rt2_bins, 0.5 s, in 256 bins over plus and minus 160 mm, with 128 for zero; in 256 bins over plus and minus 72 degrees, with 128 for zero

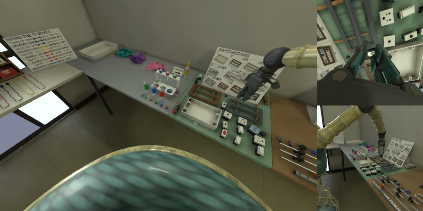R 702 -322 146, -1 0 -100, -70 71 1, 18. Base. Camera 123 23 601, 60 20 -77, 31 -95 0

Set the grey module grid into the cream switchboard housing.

0 144 71 67 128 128 177 215 128 128 128
